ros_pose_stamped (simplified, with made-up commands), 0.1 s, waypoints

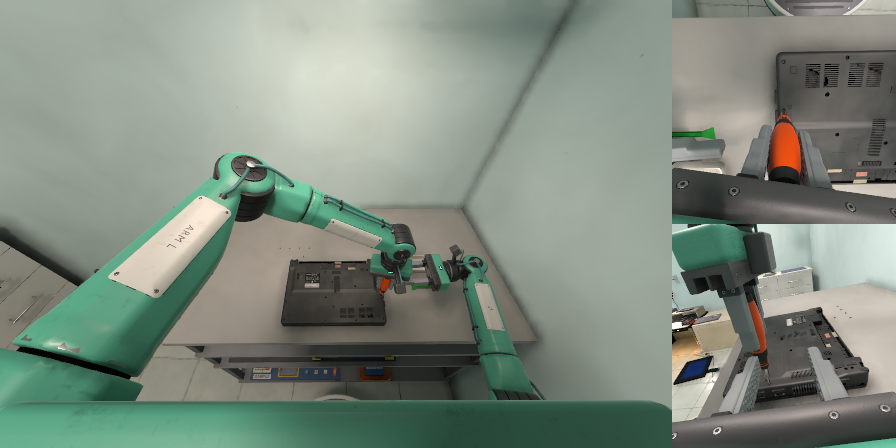R 526 -229 119, 0 99 -12, 100 0 0, 50. L 486 -155 123, 0 1 -100, 19 98 0, 26. Base. Head 0 46. Camera 135 -2 760, 69 0 -72, 0 -100 0
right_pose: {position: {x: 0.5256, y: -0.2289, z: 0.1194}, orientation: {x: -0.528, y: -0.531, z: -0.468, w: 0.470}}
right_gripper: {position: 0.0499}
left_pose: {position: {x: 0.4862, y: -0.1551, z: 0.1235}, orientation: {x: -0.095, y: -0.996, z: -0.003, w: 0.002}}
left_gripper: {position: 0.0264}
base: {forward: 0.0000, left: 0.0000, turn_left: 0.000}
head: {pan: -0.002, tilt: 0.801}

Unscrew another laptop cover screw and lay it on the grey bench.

right_pose: {position: {x: 0.5261, y: -0.2284, z: 0.1181}, orientation: {x: -0.528, y: -0.531, z: -0.468, w: 0.470}}
left_pose: {position: {x: 0.4857, y: -0.1552, z: 0.1184}, orientation: {x: 0.175, y: -0.985, z: 0.001, w: -0.002}}
left_gripper: {position: 0.0000}
base: {forward: -0.0001, left: -0.0001, turn_left: 0.000}
head: {pan: 0.009, tilt: 0.800}
